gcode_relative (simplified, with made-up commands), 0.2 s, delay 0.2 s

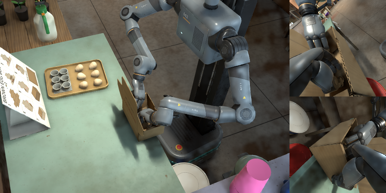R 473 28 817, 55 -10 -83, 9 99 -6, 24, tips 15 29 123, 26 71 124, 6 69 124, -14 68 121. L 458 167 798, 13 -5 -99, -1 100 -5, 20, tips 17 -33 121, 25 -68 123, 6 -70 124, -15 -71 121. Base. Camera 961 915 2080, -35 -54 -76, -87 49 4

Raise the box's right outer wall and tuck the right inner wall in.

T1 G91 G1 X0.5 Y-2.7 Z2.1 A5.4 B-0.8 C-3.3 S0.0
T1 M100 (thumb) 2.6 17.4 -10.0
T1 M100 (index) -1.5 -10.8 -3.9
T1 M100 (middle) 0.0 -6.0 -2.0
T2 G91 G1 X0.0 Y0.0 Z0.0 A0.0 B0.0 C0.0 S29.9
